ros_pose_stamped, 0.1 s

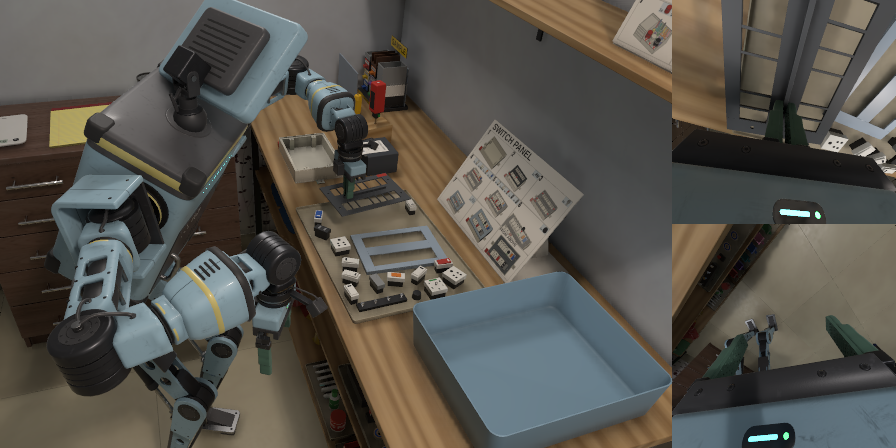R 401 -335 193, 0 0 -100, 0 -100 0, 110. L 406 361 92, 1 1 -100, 61 -79 0, 5. Base. Camera 642 -1061 1027, -15 79 -59, 98 21 4
right_pose: {position: {x: 0.4010, y: -0.3349, z: 0.1929}, orientation: {x: -1.000, y: 0.001, z: 0.002, w: 0.002}}
right_gripper: {position: 0.1100}
left_pose: {position: {x: 0.4059, y: 0.3614, z: 0.0918}, orientation: {x: -0.947, y: -0.321, z: -0.006, w: 0.003}}
left_gripper: {position: 0.0052}
base: {forward: 0.0000, left: 0.0000, turn_left: 0.000}

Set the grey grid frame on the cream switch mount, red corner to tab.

right_pose: {position: {x: 0.4007, y: -0.3346, z: 0.1931}, orientation: {x: -1.000, y: 0.001, z: 0.002, w: 0.002}}
left_pose: {position: {x: 0.3822, y: 0.3916, z: 0.1288}, orientation: {x: -0.908, y: -0.419, z: -0.005, w: 0.003}}
left_gripper: {position: 0.0000}
base: {forward: -0.0001, left: 0.0003, turn_left: 0.001}
